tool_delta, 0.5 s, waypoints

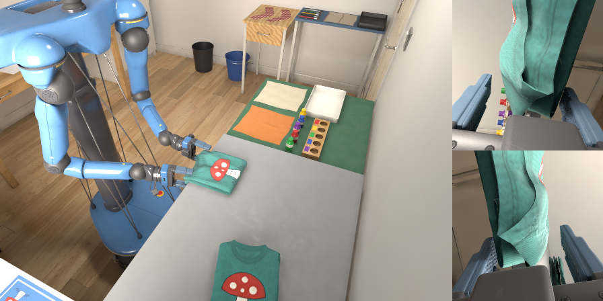R -149 954 847, 99 10 -8, 10 -99 -4, 79. L -82 954 994, 91 10 -40, -9 99 4, 88. Base. Camera 958, 0 68 73, 100 -1 0

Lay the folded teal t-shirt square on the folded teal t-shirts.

R504503490500500500493 L500496490500500500484 B500500500
